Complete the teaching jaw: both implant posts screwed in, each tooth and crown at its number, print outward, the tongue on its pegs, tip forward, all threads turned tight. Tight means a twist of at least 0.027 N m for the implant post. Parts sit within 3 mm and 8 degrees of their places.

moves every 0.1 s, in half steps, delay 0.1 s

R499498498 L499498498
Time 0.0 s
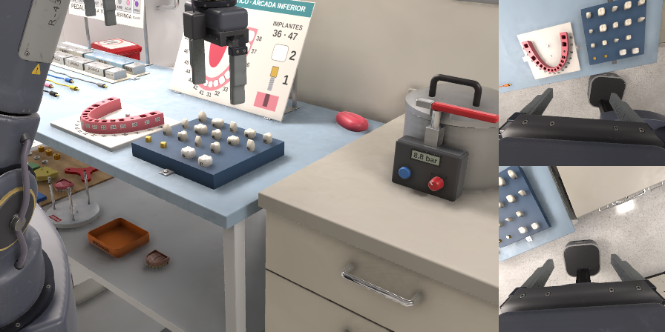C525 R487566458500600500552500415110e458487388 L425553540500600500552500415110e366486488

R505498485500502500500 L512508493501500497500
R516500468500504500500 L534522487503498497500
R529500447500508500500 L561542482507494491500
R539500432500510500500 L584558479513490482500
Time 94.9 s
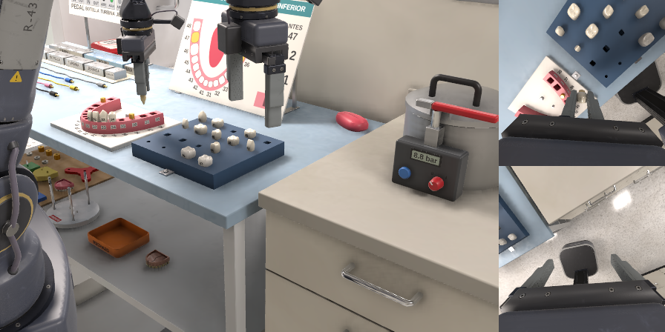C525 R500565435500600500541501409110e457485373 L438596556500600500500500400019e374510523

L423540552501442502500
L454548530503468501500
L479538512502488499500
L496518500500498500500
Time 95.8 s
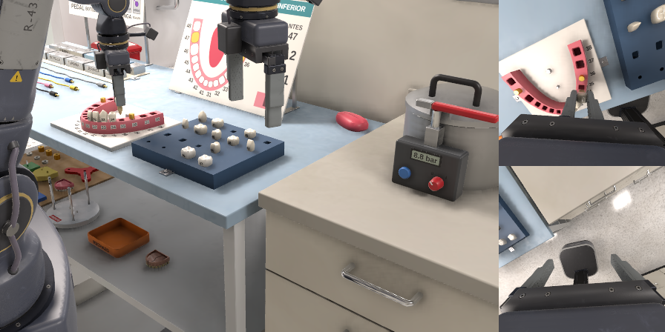C525 R500565435500600500541500409110e457485373 L425606565500600500534500406019e369511523

L501528497
L499526498
L499522498
L499518496
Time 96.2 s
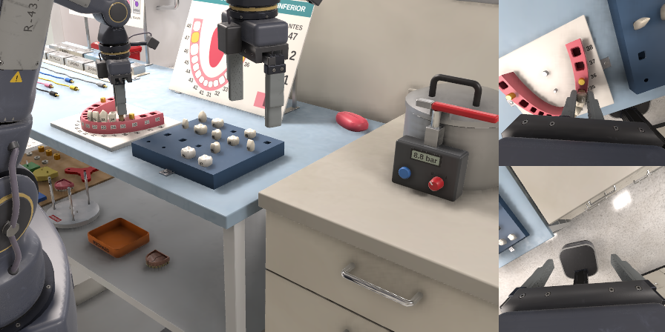C525 R500565435500600500541500409110e457485373 L425612565500600500534500406019e369514526

L499514496
L499510498
L499504498
L499502498
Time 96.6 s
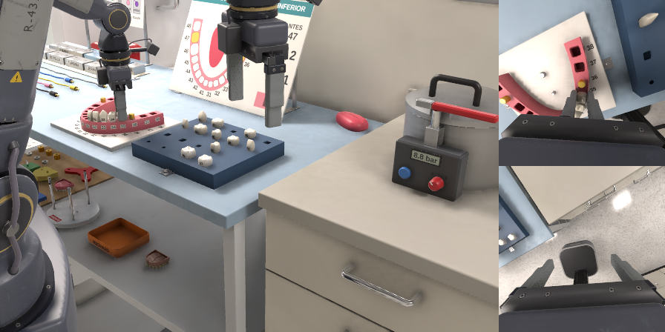C525 R500565435500600500541500409110e457485373 L425615565500600500534500406019e369516527

hold
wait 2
L499498498502500499510
L499498498502500499509
hold
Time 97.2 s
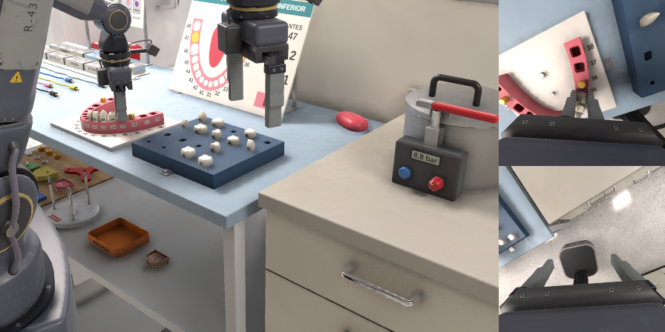C525 R500565435500600500541500409110e457485373 L425615565500600500534500406019e370516527

hold
hold
hold
L500480496500500500512
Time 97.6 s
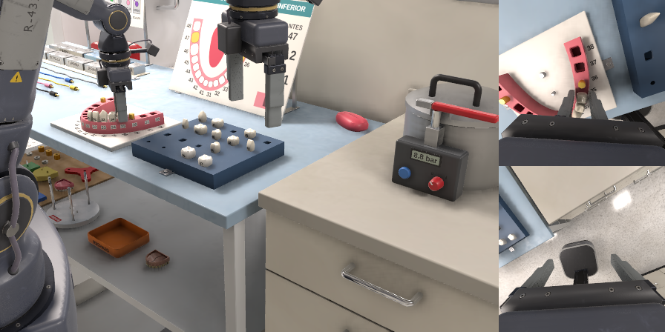C525 R500565435500600500541500409110e457485373 L425615565500600500534500406028e370516527

L500450496
L517430477500508500500
L544430445500524500500
L569450417500542500500
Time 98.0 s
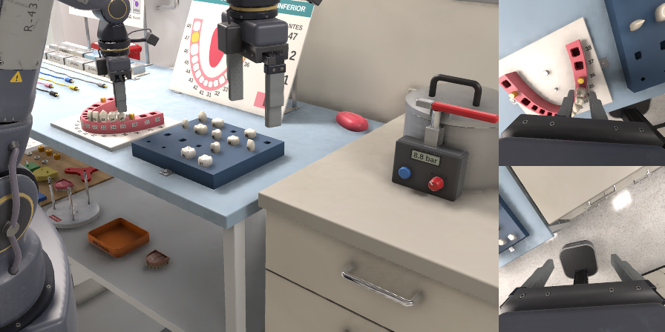C525 R500565436500600500541500409110e457485373 L425609565500600500534500406028e369512524

L583472403500556500500e530494495
L584490398500564500500e539508507
L584498398498566501500e547512510
L588498397500566500500e557516511
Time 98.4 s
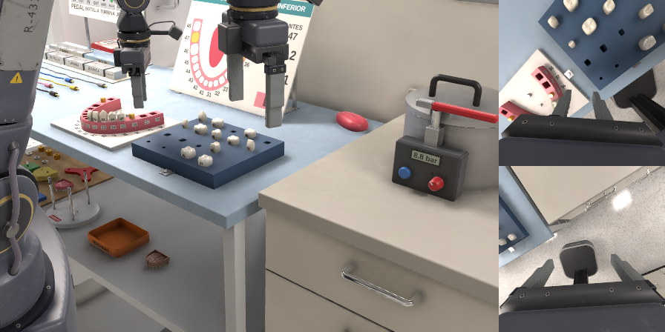C525 R501565435500600500541500409110e457485373 L442600546500600500497500400040e375509522

L588500397500566500500
L584510398500564500500
L578528405500558500500
L560542426500542500500
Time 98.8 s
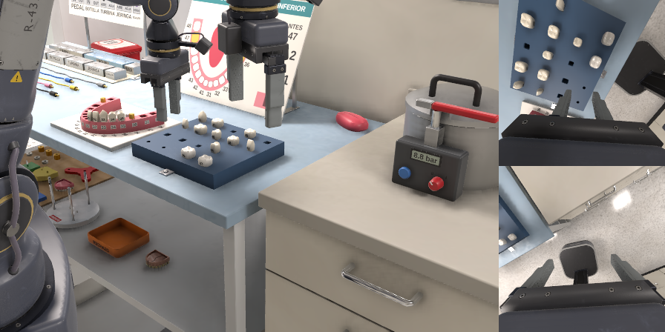C525 R500565435500600500541500409110e457485373 L460601525500600500452500412040e388513524

L535548455500524500500
L513538482499508498500
L502520493
L499504498
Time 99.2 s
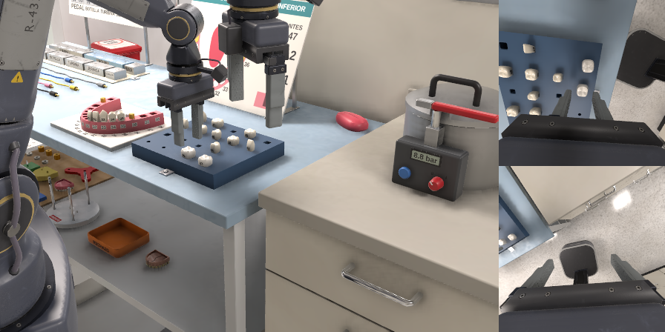C525 R501565435500600500541500409110e457485373 L469610515499600500435500424040e398519525

hold
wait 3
L498498501
hold
hold
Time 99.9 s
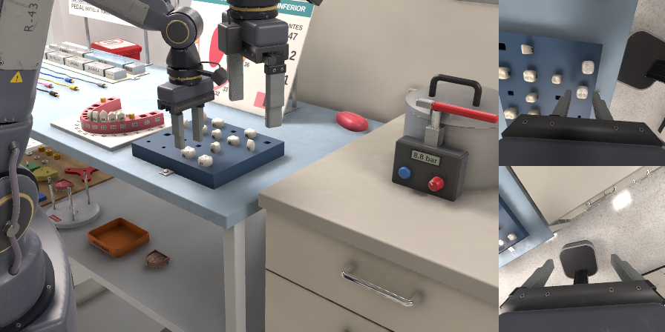C525 R501565435500600501541501409110e457485373 L469611515500600500435500424040e398519525

hold
L496508500500502500500e501512508
L496518500500504500500
L496522500500504500500
L497520499
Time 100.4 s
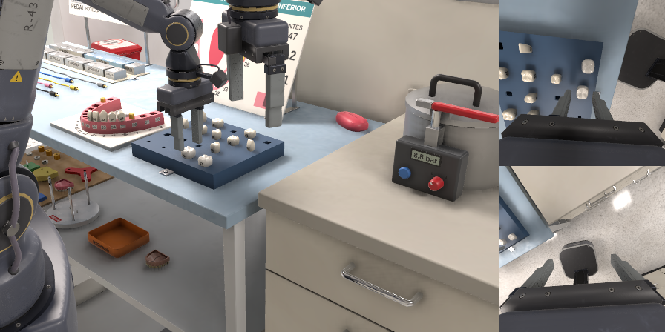C525 R501565435500600501541501409110e457485373 L469612515500600500434500425040e398520526

L497516499
L499512498500500500460
L499506498
hold
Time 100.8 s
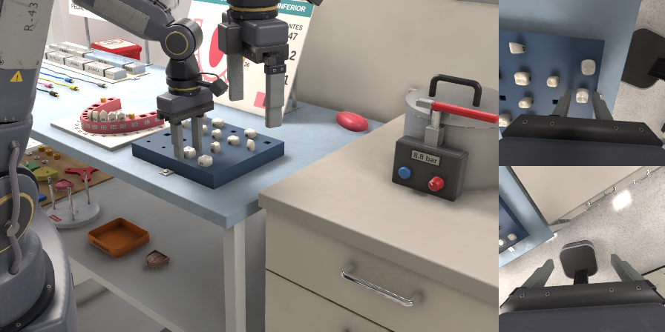C525 R500565435500600500541501409110e457485373 L468616515500600500433500426040e399522527

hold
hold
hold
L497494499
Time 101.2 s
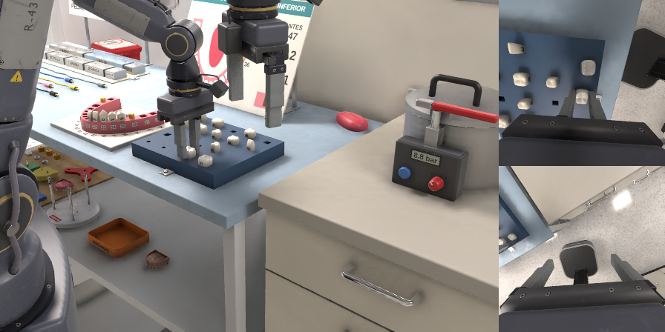C525 R500565435500600500541501409110e457485373 L468616515500600500433500426025e399522527

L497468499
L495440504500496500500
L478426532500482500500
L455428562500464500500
